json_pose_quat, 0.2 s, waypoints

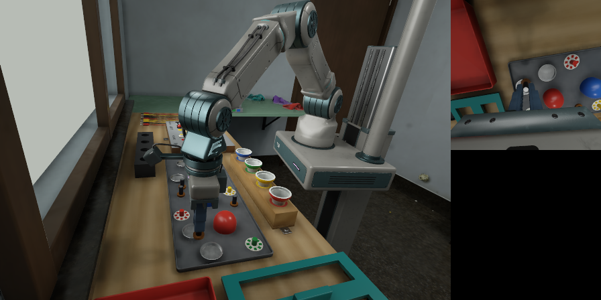R 508 443 86, 1 -1 -100, 9 -100 1, 11. Camera 525 828 408, -13 -91 -39, -99 11 8
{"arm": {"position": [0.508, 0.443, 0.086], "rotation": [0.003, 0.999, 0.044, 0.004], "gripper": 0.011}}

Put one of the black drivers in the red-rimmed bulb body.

{"arm": {"position": [0.463, 0.417, 0.108], "rotation": [0.003, 0.999, 0.044, 0.002], "gripper": 0.008}}
